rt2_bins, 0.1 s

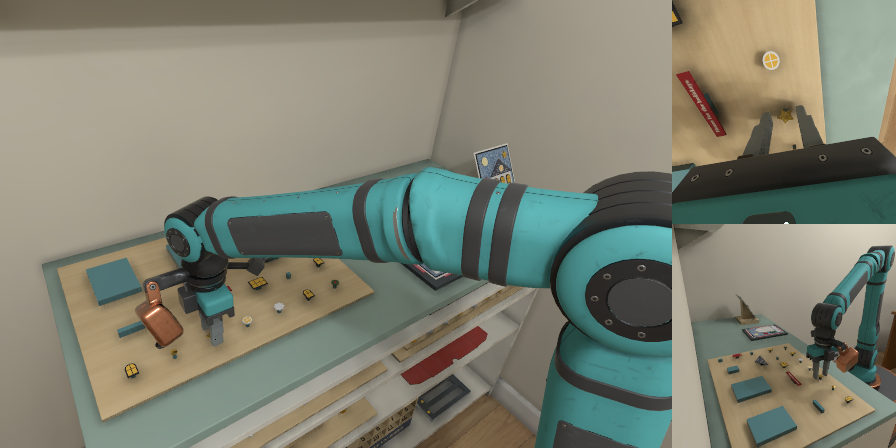R 681 2 813, 0 0 -100, -93 38 0, 34. Camera 247 365 1417, 40 -73 -55, -85 -52 8

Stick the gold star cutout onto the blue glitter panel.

0 128 128 128 128 128 128 211
